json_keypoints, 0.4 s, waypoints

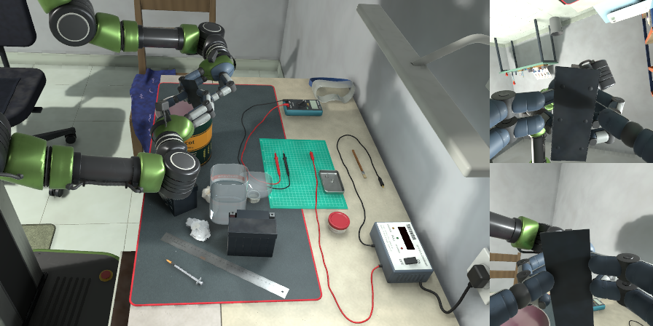R 476 114 319, 33 91 26, 89 -39 25, 30, tips 0 -24 129, 12 23 130, -12 23 130. L 484 126 291, -33 -91 -26, 88 -39 25, 46, tips 0 32 129, 12 -31 131, -12 -31 130. Base. Camera 555 -709 862, 5 74 -67, 100 0 7
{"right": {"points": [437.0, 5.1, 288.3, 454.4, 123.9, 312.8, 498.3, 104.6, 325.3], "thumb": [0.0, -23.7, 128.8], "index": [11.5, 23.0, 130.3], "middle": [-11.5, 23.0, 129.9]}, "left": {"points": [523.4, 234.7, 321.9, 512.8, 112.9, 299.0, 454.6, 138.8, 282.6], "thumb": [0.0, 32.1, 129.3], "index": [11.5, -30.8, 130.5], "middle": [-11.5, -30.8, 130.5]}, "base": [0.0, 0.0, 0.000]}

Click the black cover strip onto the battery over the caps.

{"right": {"points": [432.7, 9.7, 299.4, 456.3, 126.1, 323.9, 487.1, 112.8, 332.7], "thumb": [0.0, -21.0, 127.6], "index": [11.5, 20.9, 129.4], "middle": [-11.5, 21.1, 129.3]}, "left": {"points": [548.5, 294.7, 367.0, 540.0, 177.9, 324.8, 482.9, 206.3, 308.9], "thumb": [0.0, 32.3, 129.2], "index": [11.5, -30.6, 130.4], "middle": [-11.5, -30.6, 130.4]}, "base": [0.1, 0.0, 0.000]}
